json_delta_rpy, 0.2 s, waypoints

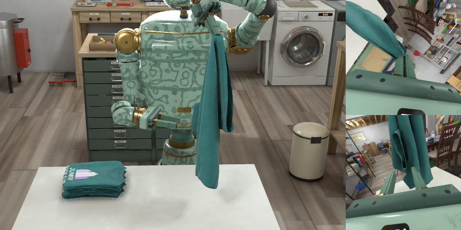R 452 -51 1080, 32 95 -6, 95 -32 -2, 40. L 517 75 1427, 72 30 -63, 48 43 76, 3. Base. Camera 2116 -125 1803, -92 4 -38, 4 100 1

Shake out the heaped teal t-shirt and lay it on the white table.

{"right": {"position": {"x": 7.6, "y": 13.1, "z": 0.5}, "rotation": {"roll": 0.2, "pitch": 0.1, "yaw": 1.6}, "grip": 0.35}, "left": {"position": {"x": 0.0, "y": -0.3, "z": 0.1}, "grip": 0.05}, "base": {"forward": 0.1, "left": -0.1, "turn_left": 0.0}}
